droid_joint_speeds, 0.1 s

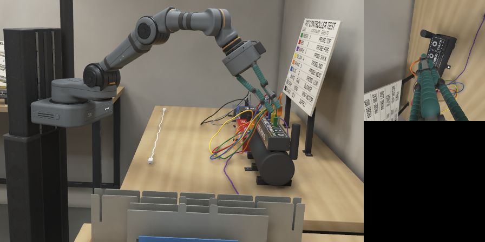R joints 11 4 45 45 -1 64 -20, 845 -128 1087, 62 7 -78, -22 -94 -26, 17. Torso joints 728. Base. Camera 1033 -1457 1347, -33 92 -23, 94 34 3

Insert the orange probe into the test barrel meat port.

[-0.01, 0.01, 0.00, 0.10, 0.06, -0.11, 0.00, 1.00, 0.000, 0.000, 0.000, 0.00]
